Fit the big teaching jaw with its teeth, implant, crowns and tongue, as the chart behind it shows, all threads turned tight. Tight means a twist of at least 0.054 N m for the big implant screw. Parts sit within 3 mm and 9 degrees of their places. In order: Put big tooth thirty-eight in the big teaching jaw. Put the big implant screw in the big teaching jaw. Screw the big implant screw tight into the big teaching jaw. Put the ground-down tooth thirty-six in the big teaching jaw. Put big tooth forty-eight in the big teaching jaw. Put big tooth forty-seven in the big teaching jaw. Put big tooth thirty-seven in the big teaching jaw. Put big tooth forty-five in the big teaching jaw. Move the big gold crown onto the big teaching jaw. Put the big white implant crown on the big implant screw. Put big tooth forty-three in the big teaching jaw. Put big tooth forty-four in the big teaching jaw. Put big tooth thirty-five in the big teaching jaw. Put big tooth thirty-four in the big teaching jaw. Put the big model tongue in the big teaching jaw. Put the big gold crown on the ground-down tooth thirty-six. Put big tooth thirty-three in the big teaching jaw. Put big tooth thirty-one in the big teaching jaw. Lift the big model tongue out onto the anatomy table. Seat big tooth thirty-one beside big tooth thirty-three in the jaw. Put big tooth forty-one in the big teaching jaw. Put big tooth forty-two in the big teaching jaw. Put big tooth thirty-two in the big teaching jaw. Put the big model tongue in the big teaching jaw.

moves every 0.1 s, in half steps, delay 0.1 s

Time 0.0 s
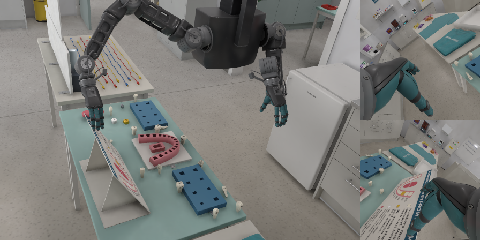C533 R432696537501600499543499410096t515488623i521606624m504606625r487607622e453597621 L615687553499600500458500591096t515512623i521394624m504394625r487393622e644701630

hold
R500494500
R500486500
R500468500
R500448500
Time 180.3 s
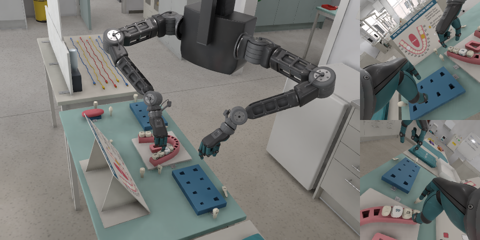C533 R498741556501600500529500404028t515517624i515576625m507544574r490540566e433651636 L550726529499600500591501541028t515483624i515423625m506457574r490460566e655639546

R471502465499542503500
R482502478499526503500
R490500489500514500500
hold
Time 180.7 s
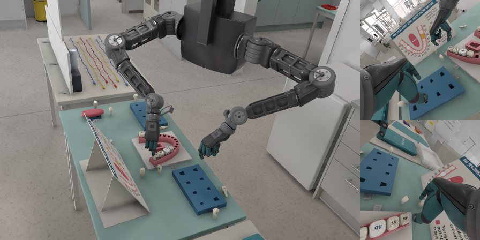C533 R491741547500600500496500400028t515517624i515576625m507544574r490540566e436656635 L550726529499600500591501541028t515483624i515423625m506457574r490460566e655639546

hold
hold
hold
R494502514499494503500t500502500i500499500
R485502532497488508500t500501500
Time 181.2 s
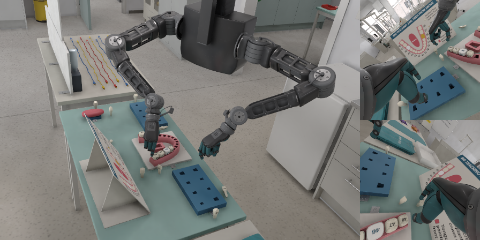C533 R491741547500600500494500400028t515517624i515576625m507544574r490540566e436656635 L550726529499600500591501541028t515483624i515423625m506457574r490460566e654639546

R467504559495478512500
R453504584492468515500e453476575
R440506608492462520500e447470599
R435506620488456522500e449472622
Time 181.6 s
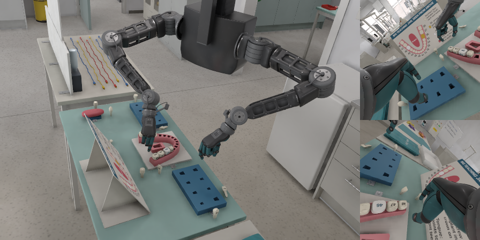C533 R485741559492600496510496401027t515518624i515576625m507544574r490540566e429654645 L550726529499600500591501541028t515483624i515423625m506457574r490460566e654639546

R433508625486454521500e458476640
R433508625485454519500
R433508625484456517500
R432506622481456516500
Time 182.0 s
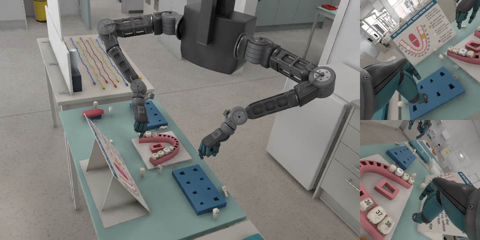C533 R470742584481596481542490410027t515518624i515576625m507544574r490540566e420649674 L550726529499600500591501541028t515483624i515423625m506457574r490460566e655639546

R437508615482460513500
R442508603483462511500
R448510596486466507500
R448510591485468505500
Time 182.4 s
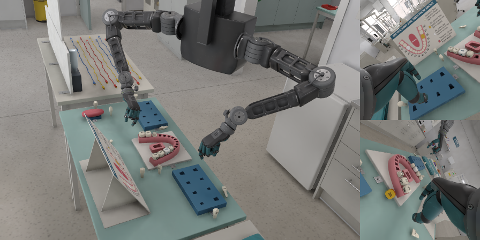C533 R455743609480589459571484431027t515518624i515576625m507544574r490540566e426645712 L550726529499600500591501541028t515483624i515423625m506457574r490460566e655639546

R448508589485468505500
R447506590482468505500
R445504591481466503500
R451506581483470502500
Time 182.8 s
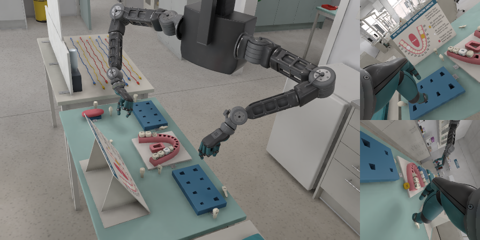C533 R444745628488582445585480452027t515518624i515576625m507544574r490540566e432641724 L550726529499600500591501541028t515483624i515423625m506457574r490460566e655639546

R466504557487478502500
R484504530494488501500
R495502512
hold
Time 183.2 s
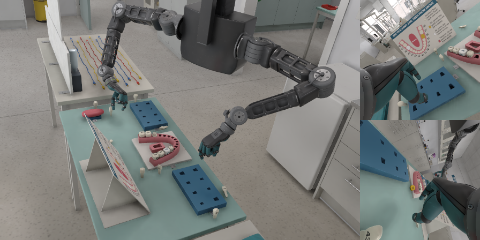C533 R438745638495578437591478466027t515518624i515576625m507544574r490540566e433640725 L550726529499600500591501541028t515483624i515423625m506457574r490460566e655639546

hold
hold
R498500501503488501500
R493500504507476501500
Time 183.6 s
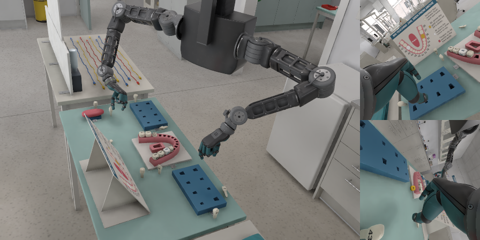C533 R438745639496578437591478466027t515518624i515576625m507544574r490540566e433640725 L550726529499600500591501541028t515483624i515423625m506457574r490460566e655639546

R486498507512458501500
R483498511519440502500
R480498514522426504500e468522442
R478496513524420508500
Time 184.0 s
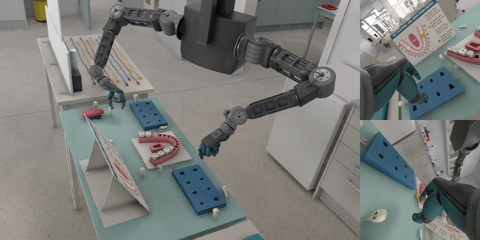C533 R436745641515584447598481498027t515518624i515576625m507544574r490540566e430643721 L550726529499600500591501541028t515483624i515423625m506457574r490460566e655639546

R478494513522418513500
R482498513522420516500
R484498513518422518500
R486498512513422518500
